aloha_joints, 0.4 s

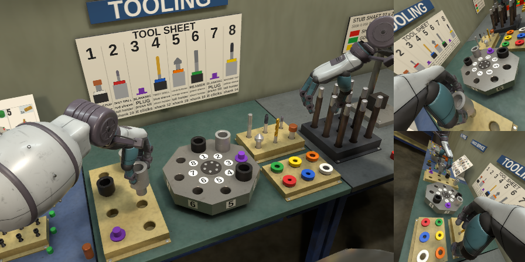R joints 106 68 -74 101 103 -61 -29, 722 -335 244, 0 0 -100, 55 84 0, 45, tips 22 25 153, 34 91 155, 9 91 154. L joints 107 61 -83 107 76 -53 13, 745 237 182, 0 1 -100, -81 59 1, 41, tips 21 -28 153, 35 -89 155, 8 -89 154. Torso joints 426. Base. Camera 64 318 766, 77 -29 -57, -37 -93 -4
[1.868, 1.067, -1.456, 1.876, 1.330, -0.920, 0.219, 0.34, 0.021, -0.028, 0.153, 0.035, -0.089, 0.155, 0.008, -0.089, 0.154, 1.845, 1.192, -1.298, 1.756, 1.801, -1.069, -0.504, 0.38, 0.022, 0.025, 0.153, 0.034, 0.091, 0.155, 0.009, 0.091, 0.154, 0.426, 0.000, 0.000, 0.000]

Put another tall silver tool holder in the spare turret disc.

[1.870, 0.943, -1.470, 2.003, 1.084, -1.016, 0.616, 0.22, 0.024, -0.059, 0.144, 0.032, -0.072, 0.151, 0.008, -0.074, 0.149, 1.844, 1.194, -1.298, 1.758, 1.802, -1.067, -0.505, 0.38, 0.022, 0.025, 0.153, 0.034, 0.091, 0.154, 0.009, 0.091, 0.154, 0.427, 0.000, 0.000, 0.000]
